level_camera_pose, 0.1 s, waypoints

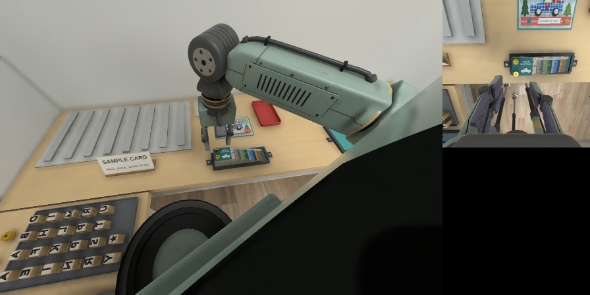R -11 361 274, 0 100 0, 99 0 13, 52. Base. Head -33 55. Camera 1323, 0 82 57, 100 0 0
R497590318500600500599500513052 B500500500 E500500

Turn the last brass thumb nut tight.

R497584318500600500599500512060 E501500
